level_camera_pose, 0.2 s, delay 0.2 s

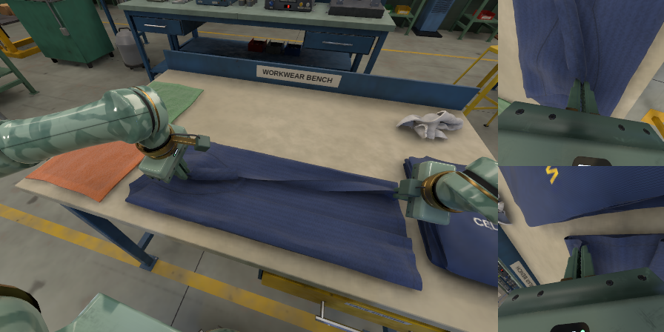R 364 405 267, 15 84 53, -24 55 -80, 4. L -162 381 312, 6 97 23, -29 24 -93, 4. Base. Head 19 49. Camera 1269, 0 75 66, 100 0 0
R591601317515584553476555420004 L460595328506597523471524407004 B500500500 E500500

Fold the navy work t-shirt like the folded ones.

R591604315515582555476557421000 L459602325507597523472524407006
